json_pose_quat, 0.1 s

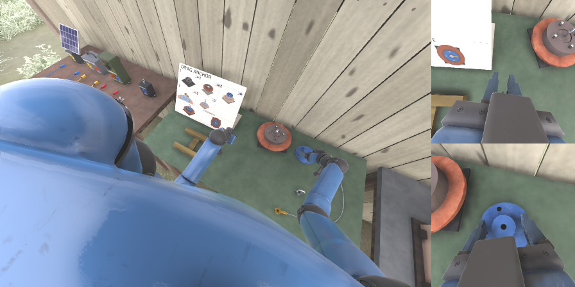R 672 -293 27, 57 29 -77, 46 -89 0, 76. L 514 154 117, 64 -9 -76, -13 -99 0, 23. Base. Camera 87 30 831, 41 22 -88, 47 -88 0
{"right": {"position": [0.672, -0.293, 0.027], "rotation": [0.081, -0.914, -0.220, -0.332], "gripper": 0.076}, "left": {"position": [0.514, 0.154, 0.117], "rotation": [0.023, 0.937, -0.062, 0.343], "gripper": 0.023}, "base": [0.000, 0.000, 0.000]}

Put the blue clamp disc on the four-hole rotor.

{"right": {"position": [0.673, -0.293, 0.027], "gripper": 0.036}}
